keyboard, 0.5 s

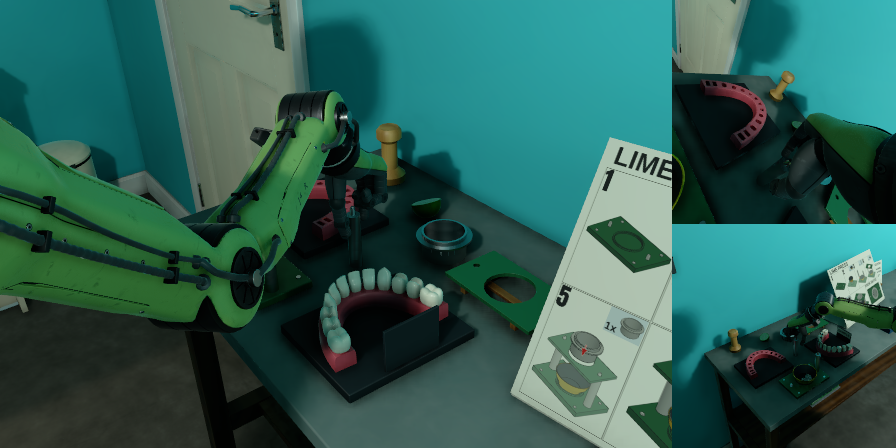R -9 513 872, 0 100 0, 52 0 86, 22, tips 15 21 125, 15 73 126, 6 44 74, -10 40 66. Base. Camera 589, -4 51 86, 100 7 0

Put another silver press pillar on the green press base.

> f1 x9 thumb 0 7 0 index 0 -6 0
